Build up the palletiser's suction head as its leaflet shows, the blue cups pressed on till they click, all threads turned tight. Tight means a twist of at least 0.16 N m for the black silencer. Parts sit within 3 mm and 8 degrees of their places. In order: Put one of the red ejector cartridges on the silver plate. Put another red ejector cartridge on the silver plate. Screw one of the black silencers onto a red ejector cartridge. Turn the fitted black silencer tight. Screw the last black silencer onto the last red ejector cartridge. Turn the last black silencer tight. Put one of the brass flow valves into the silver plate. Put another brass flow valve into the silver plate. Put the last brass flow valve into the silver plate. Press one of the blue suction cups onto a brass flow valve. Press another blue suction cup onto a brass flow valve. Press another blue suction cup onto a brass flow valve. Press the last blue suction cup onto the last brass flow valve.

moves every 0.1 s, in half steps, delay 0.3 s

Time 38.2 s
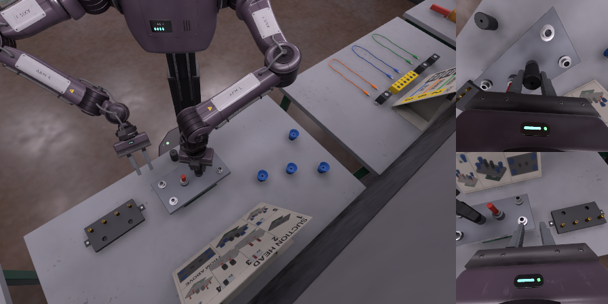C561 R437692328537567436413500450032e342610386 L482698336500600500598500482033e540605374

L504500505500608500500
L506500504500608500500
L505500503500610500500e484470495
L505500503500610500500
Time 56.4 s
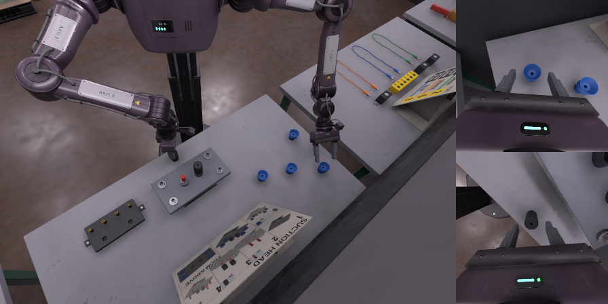C561 R454712361500600500507500400056e386613357 L615713358519565426403500475068e588602445

R499500503 L498498501
R499508503
R499524504
R499538504
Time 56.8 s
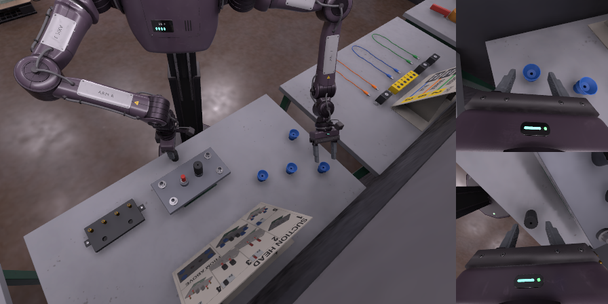C561 R453711361500600500507500400056e385613357 L615713358519565426403500475068e588602445

R499544504
R499542503500500500460
R499532503499498498460
R497520503499500498460
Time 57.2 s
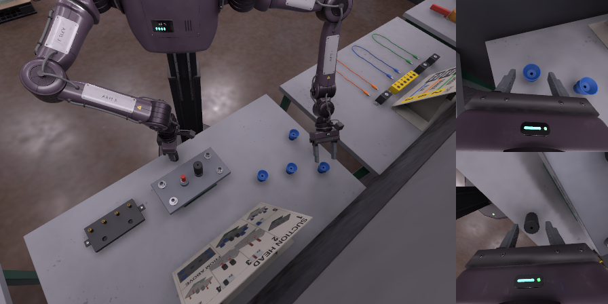C561 R454718361500600500507500400056e387616357 L615713358519565426403500475068e588602445

R496508501
R498500501500500500460
R498498501500500500465
hold
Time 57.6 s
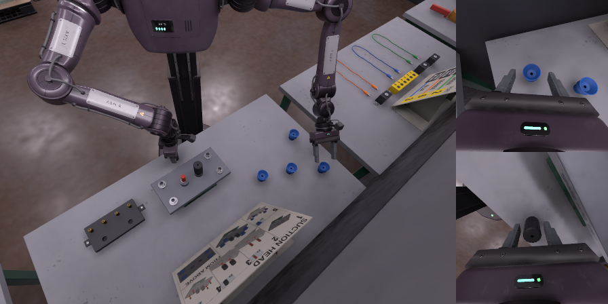C561 R454724361500600500507500400042e388620358 L615713358519565426403500475068e588602445

hold
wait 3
R500472500500496500500
R502444493500492500500
R509422476500486500500
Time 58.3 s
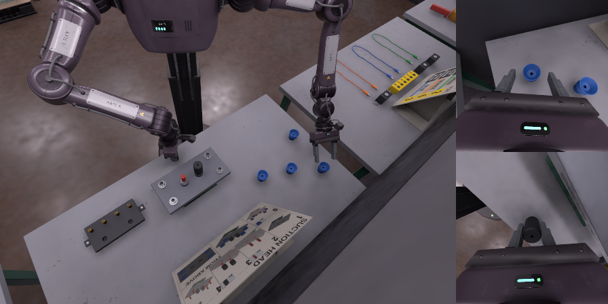C561 R454724361500600500507500400033e388620358 L615713358519565426403500475068e588602445

R515412462500478500500
R521410449500474500500
R525416441500474500500e530428482
R527422434501474502500e543422484
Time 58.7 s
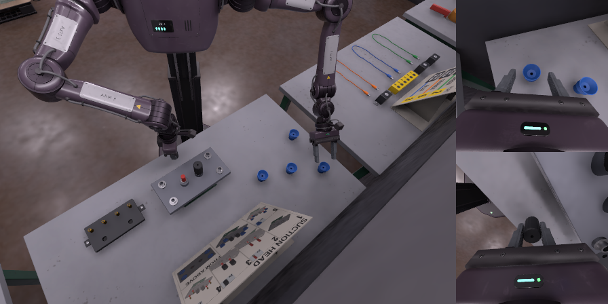C561 R455711357500600500515500401033e387614357 L615713358519565426403500475068e588602445

R530424431500474500500e545424490 Le501500491
R532430429500474500500e549424495
R529442428500476500500e559434500
R527476434500482500500e555464501
